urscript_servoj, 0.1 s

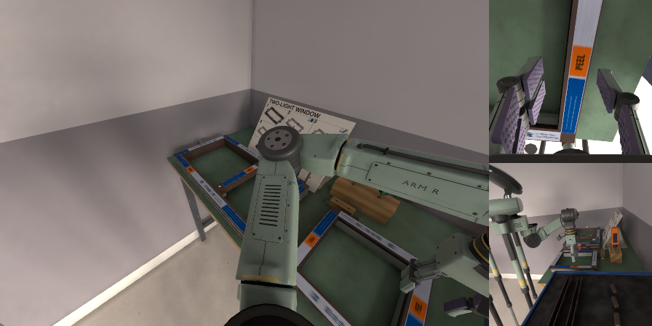R joints -14 106 71 123 -114 -96 -91, 456 -287 103, 0 0 -100, -38 -93 0, 56. Torso joints 614. Base. Camera 238 29 507, 75 27 -61, 33 -94 0
servoj([-0.2522, 1.8554, 1.2356, 2.1515, -1.9939, -1.6807, -1.5851])
rq_move(137)
set_torso([0.614])
set_base([0.000, 0.000, 0.0000])

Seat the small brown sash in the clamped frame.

servoj([-0.2299, 1.8313, 1.2468, 2.2140, -1.9740, -1.6622, -1.5545])
set_base([0.000, 0.000, 0.0001])
